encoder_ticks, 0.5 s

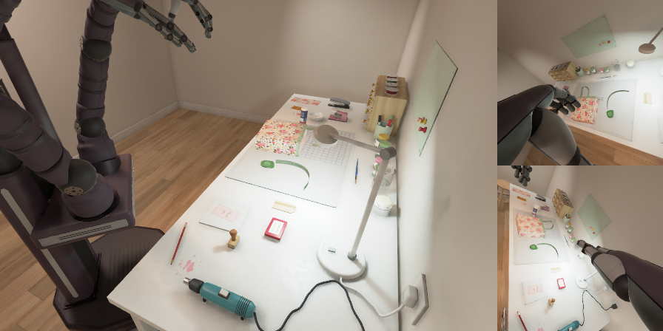R joints 7 -19 17 68 -17 96 -2, 321 -370 1348, 0 0 -100, 100 0 0, 30, tips 64 115 85, 27 157 113, 4 163 123, -18 159 113, -40 131 103. L joints -52 32 15 40 -51 102 43, 486 -56 1344, 0 0 -100, -100 0 0, 114, tips 15 24 137, 21 -109 141, 4 -109 141, -13 -110 136, -28 -111 118. Torso joints 403. Camera 339 -1012 1476, 29 77 -56, 94 -35 0
2124,1827,2246,2818,1852,3138,2021,30,64,115,85,27,157,113,4,163,123,-18,159,113,-40,131,103,1455,2408,2214,2501,1473,3210,2540,114,15,24,137,21,-109,141,4,-109,141,-13,-110,136,-28,-111,118,403

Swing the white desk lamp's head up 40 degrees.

2123,1827,2246,2818,1852,3138,2021,0,35,90,106,29,120,140,5,31,69,-9,29,61,-22,29,58,1455,2408,2214,2500,1473,3210,2540,114,15,24,137,21,-109,141,4,-109,140,-13,-110,136,-28,-111,118,403
